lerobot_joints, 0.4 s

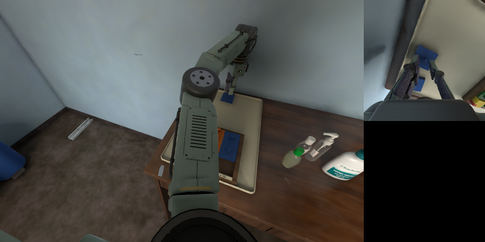R joints -22 101 95 41 -101 -95 49, 916 18 65, 0 0 -100, -92 -38 0, 23. Torso joints 567. Base. Camera 231 27 516, 65 23 -73, 34 -94 0
{"j1.pos": -22.0, "j2.pos": 101.3, "j3.pos": 95.2, "j4.pos": 40.8, "j5.pos": -101.3, "j6.pos": -95.3, "j7.pos": 48.8, "grip.pos": 19, "t1.pos": 566.7, "forward.pos": 0.0, "left.pos": 0.0, "turn_left.pos": 0.0}

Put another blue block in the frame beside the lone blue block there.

{"j1.pos": -22.8, "j2.pos": 99.8, "j3.pos": 95.1, "j4.pos": 42.5, "j5.pos": -100.3, "j6.pos": -93.9, "j7.pos": 48.5, "grip.pos": 19, "t1.pos": 566.7, "forward.pos": 0.0, "left.pos": 0.0, "turn_left.pos": 0.0}
